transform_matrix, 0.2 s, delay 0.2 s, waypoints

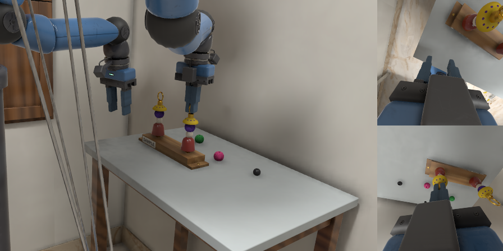R 453 100 157, 0 0 -100, -42 91 0, 4. L 332 281 120, 11 4 -99, 32 -95 0, 41. Base. Camera -229 -681 411, 63 73 -28, 77 -63 9
right matrix: -0.908 -0.419 -0.004 0.453 -0.419 0.908 -0.002 0.100 0.004 0.000 -1.000 0.157; gripper: 0.004
left matrix: 0.941 0.317 0.115 0.332 0.315 -0.948 0.036 0.281 0.120 0.003 -0.993 0.120; gripper: 0.041
base: 0.000 0.000 0.000

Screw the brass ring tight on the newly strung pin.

right matrix: -0.994 0.106 -0.005 0.452 0.106 0.994 0.000 0.101 0.005 -0.001 -1.000 0.156; gripper: 0.000
base: 0.000 0.000 0.001
